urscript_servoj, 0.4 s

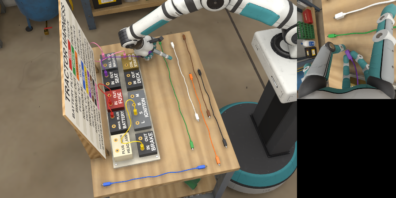R joints 16 60 71 -30 73 -29, 582 -277 32, -44 -38 -81, 74 35 -57, 21, tips 0 -18 147, 107 -34 135, 12 15 147, -12 15 147, -113 -37 129. Torso joints 745. Base. Camera 731 747 1171, -6 -55 -84, -98 18 -5
servoj([0.2822, 1.0534, 1.2308, -0.5297, 1.2751, -0.5074])
rq_move(221)
set_thumb([0.000, -0.018, 0.147])
set_index([0.107, -0.034, 0.135])
set_middle([0.012, 0.015, 0.147])
set_ring([-0.012, 0.015, 0.147])
set_little([-0.113, -0.037, 0.129])
set_torso([0.745])
set_base([0.000, 0.000, 0.0000])

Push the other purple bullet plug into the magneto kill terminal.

servoj([0.2816, 1.0543, 1.2311, -0.5292, 1.2732, -0.5055])
rq_move(246)
set_thumb([0.000, -0.018, 0.146])
set_index([0.110, -0.036, 0.131])
set_middle([0.004, 0.012, 0.143])
set_ring([-0.004, 0.013, 0.144])
set_base([0.000, 0.000, 0.0001])
